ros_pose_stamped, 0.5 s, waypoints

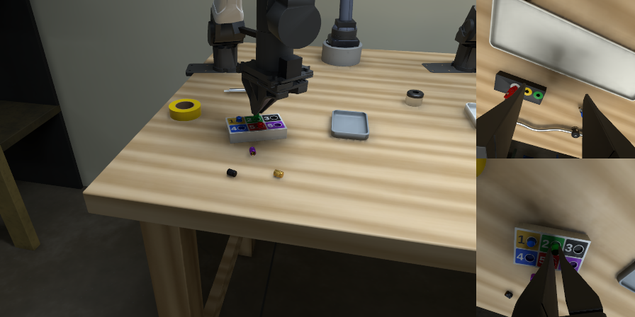R 387 -224 43, 0 0 -100, -57 82 0, 9. L 399 296 112, 7 -5 -100, 2 100 -5, 75. Camera 1003 -233 331, -84 -4 -54, -3 100 -1
right_pose: {position: {x: 0.3868, y: -0.2241, z: 0.0431}, orientation: {x: 0.296, y: -0.955, z: 0.000, w: 0.002}}
right_gripper: {position: 0.0091}
left_pose: {position: {x: 0.3985, y: 0.2958, z: 0.1121}, orientation: {x: 0.007, y: 0.999, z: -0.024, w: 0.034}}
left_gripper: {position: 0.0750}

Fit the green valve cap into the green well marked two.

right_pose: {position: {x: 0.3865, y: -0.2242, z: 0.0341}, orientation: {x: 0.296, y: -0.955, z: 0.000, w: -0.001}}
right_gripper: {position: 0.0049}
left_pose: {position: {x: 0.3985, y: 0.2957, z: 0.1121}, orientation: {x: 0.007, y: 0.999, z: -0.024, w: 0.034}}
